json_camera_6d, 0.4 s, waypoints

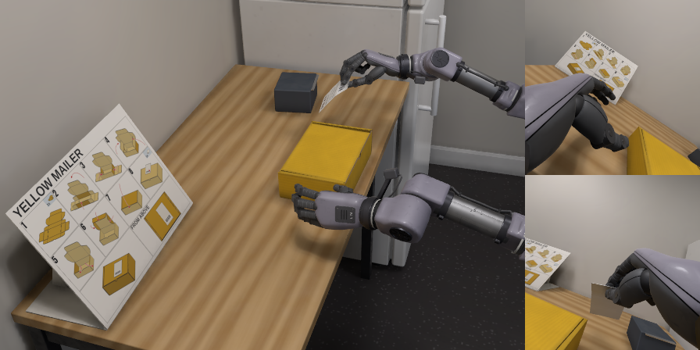R 220 -240 1691, -78 59 22, -63 -74 -25, 0, tips 15 42 123, 21 53 125, 5 56 124, -12 43 55, -28 40 51. L 118 32 1382, -28 -24 93, 96 -8 27, 72, tips 15 -3 124, 25 -91 125, 5 -90 125, -15 -91 122, -37 -89 109. Base. Camera 1809, -7 -82 -57
{"right": {"position": [0.220, -0.240, 1.691], "rotation": [-0.019, 0.335, -0.942, -0.629, -0.736, -0.249], "gripper": 0.000, "thumb": [0.015, 0.042, 0.123], "index": [0.021, 0.053, 0.125], "middle": [0.005, 0.056, 0.124], "ring": [-0.012, 0.043, 0.055], "little": [-0.028, 0.040, 0.051]}, "left": {"position": [0.118, 0.032, 1.382], "rotation": [-0.012, -0.967, -0.253, 0.960, -0.082, 0.266], "gripper": 0.072, "thumb": [0.015, -0.003, 0.124], "index": [0.025, -0.091, 0.125], "middle": [0.005, -0.090, 0.125], "ring": [-0.015, -0.091, 0.122], "little": [-0.037, -0.089, 0.109]}, "base": [0.000, 0.000, 0.000]}

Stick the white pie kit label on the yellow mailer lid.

{"right": {"position": [0.219, -0.239, 1.689], "rotation": [-0.017, 0.334, -0.942, -0.629, -0.736, -0.249], "gripper": 0.000, "thumb": [0.017, 0.047, 0.121], "index": [0.020, 0.046, 0.123], "middle": [0.005, 0.054, 0.123], "ring": [-0.012, 0.043, 0.056], "little": [-0.027, 0.039, 0.051]}, "left": {"position": [0.118, 0.033, 1.380], "rotation": [-0.011, -0.968, -0.252, 0.961, -0.080, 0.265], "gripper": 0.073, "thumb": [0.014, -0.003, 0.124], "index": [0.025, -0.091, 0.125], "middle": [0.005, -0.091, 0.125], "ring": [-0.015, -0.091, 0.122], "little": [-0.037, -0.090, 0.109]}, "base": [0.001, 0.099, 0.000]}
